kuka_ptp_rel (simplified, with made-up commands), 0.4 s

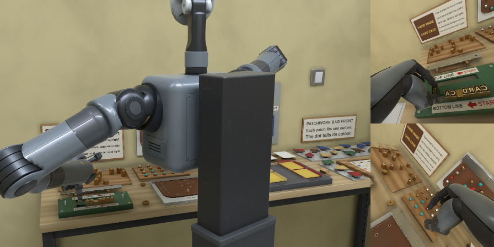R joints 98 94 -127 144 27 -49 96, 471 -214 155, 1 0 -100, 100 1 1, 12, tips 16 26 123, 25 66 125, 6 44 75, -13 40 67. L joints -13 73 -32 137 9 -42 76, 430 203 65, 9 -27 -96, -100 2 -10, 5, tips 16 -31 123, 25 -59 125, 6 -45 63, -13 -42 57. Torso joints 717. Base. Camera -786 705 578, 76 -61 -21, -62 -78 0

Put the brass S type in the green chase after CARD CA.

R: PTP_REL {A1 0.03, A2 0.09, A3 0.00, A4 0.10, A5 0.00, A6 -0.05, A7 -0.04}
R: GRIP(13.0)
L: PTP_REL {A1 -0.47, A2 -0.84, A3 -0.31, A4 -0.53, A5 -0.89, A6 0.29, A7 -0.27}
L: GRIP(0.0)
